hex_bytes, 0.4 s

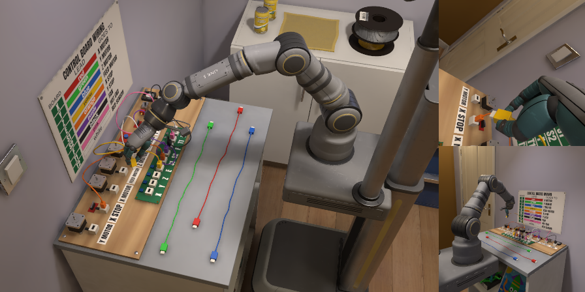R -237 919 790, -33 94 -10, -66 -30 -68, 5, tips 14 26 104, 13 51 105, 6 37 54. Base. Camera 1960, 0 74 68, 100 0 0

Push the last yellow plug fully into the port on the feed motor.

4FE7178B08485F2507FFF800800800800800800800800800800800800
